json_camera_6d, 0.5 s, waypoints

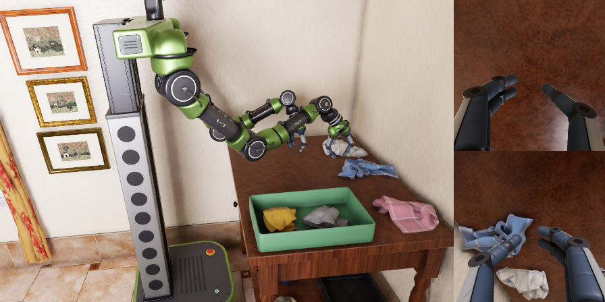R 481 12 1457, 15 90 41, -97 6 22, 25, tips 0 -22 145, 12 21 147, -12 21 147. L 333 -20 1631, 7 84 53, 51 43 -75, 40, tips 0 29 145, 12 -28 147, -12 -28 147. Base. Camera 1542, -5 -90 -43
{"right": {"position": [0.481, 0.012, 1.457], "rotation": [-0.169, 0.434, -0.885, -0.974, 0.064, 0.217], "gripper": 0.025, "thumb": [0.000, -0.022, 0.145], "index": [0.012, 0.021, 0.147], "middle": [-0.012, 0.021, 0.147]}, "left": {"position": [0.333, -0.020, 1.631], "rotation": [0.858, -0.323, 0.398, 0.508, 0.427, -0.748], "gripper": 0.040, "thumb": [0.000, 0.029, 0.145], "index": [0.012, -0.028, 0.147], "middle": [-0.012, -0.028, 0.147]}, "base": [0.000, 0.000, 0.000]}

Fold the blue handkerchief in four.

{"right": {"position": [0.521, 0.057, 1.485], "rotation": [-0.057, 0.442, -0.895, -0.996, 0.032, 0.079], "gripper": 0.026, "thumb": [0.000, -0.022, 0.146], "index": [0.012, 0.021, 0.147], "middle": [-0.012, 0.021, 0.147]}, "left": {"position": [0.333, -0.020, 1.631], "rotation": [0.858, -0.323, 0.398, 0.508, 0.427, -0.748], "gripper": 0.040, "thumb": [0.000, 0.029, 0.145], "index": [0.012, -0.028, 0.147], "middle": [-0.012, -0.028, 0.147]}, "base": [0.000, 0.000, -0.001]}
